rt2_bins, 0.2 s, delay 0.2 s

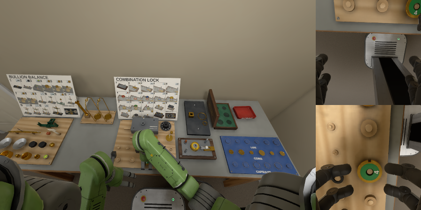R 310 60 46, 0 -1 -100, -100 1 0, 47, tips 19 -32 130, 18 31 131, -18 31 131, -18 -32 130. L 188 188 120, 0 0 -100, 0 -100 0, 126, tips 18 74 147, 18 -74 147, -18 -74 147, -18 74 147. Base. Camera 105 3 797, 61 1 -79, 2 -100 0

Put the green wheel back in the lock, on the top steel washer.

0 128 128 128 128 128 128 161 128 128 128 128 128 128 128 128 128 128 128 128 128 128 128 128 128 128 0 128 128 128 128 128 128 128 128 128 128 128 128 128 128 128
